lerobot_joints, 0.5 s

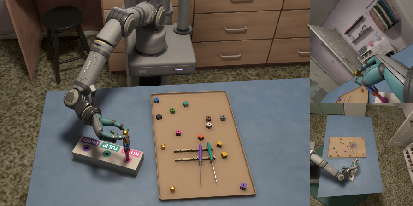R joints 29 58 -6 65 -77 -74 145, 652 -122 1012, 27 96 -5, 96 -27 -1, 5, tips 13 27 104, 13 54 106, 6 36 62. Torso joints 515. Base. Camera 1356 -87 1852, -70 6 -71, 8 100 0
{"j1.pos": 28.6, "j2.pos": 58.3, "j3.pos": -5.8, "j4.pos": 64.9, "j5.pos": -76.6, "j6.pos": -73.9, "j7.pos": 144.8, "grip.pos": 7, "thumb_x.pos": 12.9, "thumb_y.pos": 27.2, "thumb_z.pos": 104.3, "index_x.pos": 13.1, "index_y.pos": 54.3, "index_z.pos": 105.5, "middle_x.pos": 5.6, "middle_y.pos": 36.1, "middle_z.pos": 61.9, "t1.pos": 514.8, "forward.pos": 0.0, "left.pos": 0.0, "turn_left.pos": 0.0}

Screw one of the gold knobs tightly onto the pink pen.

{"j1.pos": 19.8, "j2.pos": 36.7, "j3.pos": -1.9, "j4.pos": 104.4, "j5.pos": -27.2, "j6.pos": -52.5, "j7.pos": 106.1, "grip.pos": 0, "thumb_x.pos": 13.7, "thumb_y.pos": 36.0, "thumb_z.pos": 101.6, "index_x.pos": 14.2, "index_y.pos": 42.8, "index_z.pos": 101.9, "middle_x.pos": 5.7, "middle_y.pos": 36.2, "middle_z.pos": 56.5, "t1.pos": 515.3, "forward.pos": 0.0, "left.pos": 0.0, "turn_left.pos": 0.0}
